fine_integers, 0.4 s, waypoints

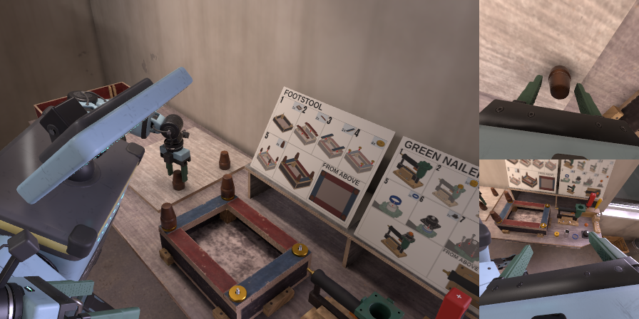R 293 -303 464, 58 59 -56, 80 -53 28, 110. L 165 547 72, 0 0 -100, 86 -51 0, 64. Base. Camera 513 -632 923, -8 84 -54, 100 9 -1
29281,-30316,46376,-21989,-13999,-13514,11000,16497,54736,7214,27300,15486,-9,6365,0,0,0

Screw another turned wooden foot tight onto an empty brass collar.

29275,-30325,46415,-21988,-14000,-13521,11000,16520,54737,3269,27302,15488,25,6365,-5,1,0
